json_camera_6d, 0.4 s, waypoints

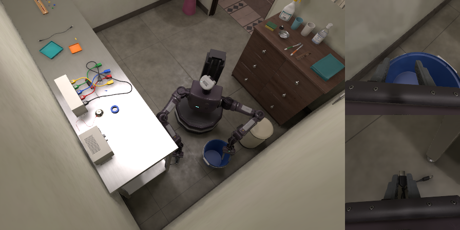R 45 488 2321, -11 90 42, -99 -11 -2, 17. L 503 414 2104, -19 89 42, -97 -23 4, 52. Base. Camera 2400, 6 -42 -91
{"right": {"position": [0.045, 0.488, 2.321], "rotation": [-0.030, 0.421, -0.907, -0.994, -0.112, -0.019], "gripper": 0.017}, "left": {"position": [0.503, 0.414, 2.104], "rotation": [-0.133, 0.400, -0.907, -0.972, -0.232, 0.040], "gripper": 0.052}, "base": [0.000, 0.000, 0.000]}

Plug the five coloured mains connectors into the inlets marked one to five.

{"right": {"position": [0.078, 0.452, 2.311], "rotation": [-0.030, 0.419, -0.908, -0.993, -0.113, -0.019], "gripper": 0.012}, "left": {"position": [0.503, 0.414, 2.104], "rotation": [-0.134, 0.399, -0.907, -0.972, -0.232, 0.041], "gripper": 0.052}, "base": [0.000, 0.000, 0.000]}
